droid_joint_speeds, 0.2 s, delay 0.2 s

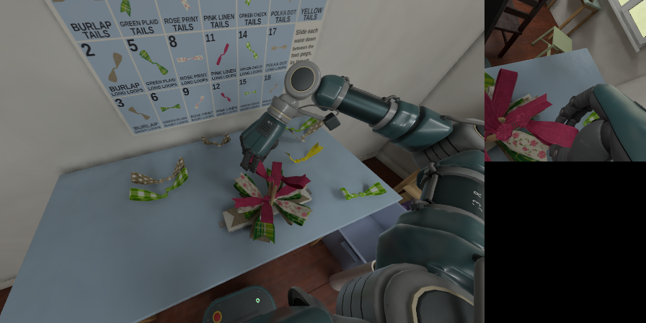R joints 88 67 -76 116 127 -80 -74, 399 -150 1059, 15 10 -98, -49 87 1, 24, tips 16 25 124, 24 63 126, 6 64 125, -10 43 56, -22 42 51. Torso joints 689. Base. Head -17 49. Camera 127 -28 1407, 63 -19 -75, -30 -96 0

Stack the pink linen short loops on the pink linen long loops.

[-0.14, 0.01, -0.05, 0.02, -0.11, 0.11, -0.08, 0.90, 0.000, 0.000, 0.000, 0.000, 0.000, 0.000, 0.000, 0.000, 0.000, 0.000, 0.000, 0.000, 0.000, 0.000, 0.000, 0.000, 0.000, 0.000, 0.00, 0.00, 0.00]
